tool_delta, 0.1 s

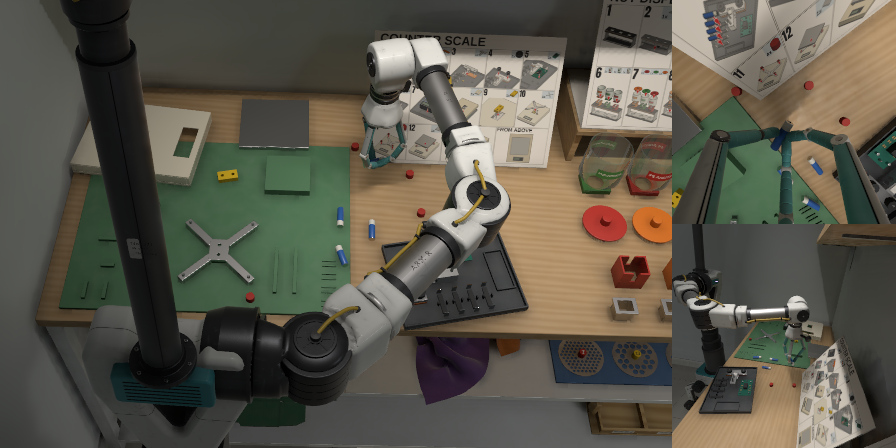R 146 1297 1114, 0 100 0, 39 0 -92, 7, tips 0 -14 198, 4 7 196, -4 7 196. Base. Camera 2161, 4 81 59, 100 -5 0

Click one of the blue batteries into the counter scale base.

R500537490500500483519t500526489i477482487m523483487 B500500500
